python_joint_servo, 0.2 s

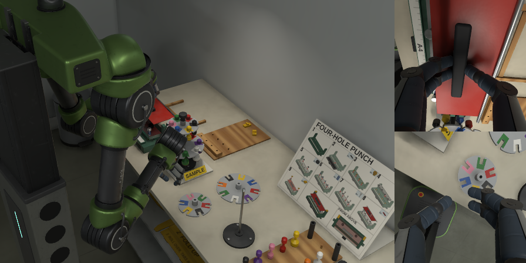R joints -19 -24 136 33 -100 83, 329 -89 932, 34 0 -94, 46 -87 17, 24, tips 0 -21 145, 12 20 146, -12 19 146. L joints 21 10 103 19 -77 152, 557 369 931, 0 1 -100, 99 -14 0, 13, tips 0 14 144, 12 -17 146, -12 -17 146. Torso joints 675. Base. Camera -432 -1080 2038, 54 61 -58, 76 -65 2
right.servo_j([-0.327, -0.414, 2.374, 0.584, -1.748, 1.443])
right.gripper.move(0.024)
right.move_thumb(0.000, -0.021, 0.145)
right.move_index(0.012, 0.020, 0.146)
right.move_middle(-0.012, 0.019, 0.146)
left.servo_j([0.370, 0.178, 1.800, 0.327, -1.352, 2.657])
left.gripper.move(0.013)
left.move_thumb(0.000, 0.014, 0.144)
left.move_index(0.012, -0.017, 0.146)
left.move_middle(-0.012, -0.017, 0.146)
torso.move(0.675)
base.move(0.000, 0.000, 0.000)

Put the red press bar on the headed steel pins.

right.gripper.move(0.023)
right.move_middle(-0.012, 0.020, 0.146)
left.servo_j([0.372, 0.175, 1.813, 0.322, -1.374, 2.660])
left.gripper.move(0.000)
left.move_thumb(0.000, -0.012, 0.130)
left.move_index(0.012, 0.008, 0.135)
left.move_middle(-0.012, 0.007, 0.135)
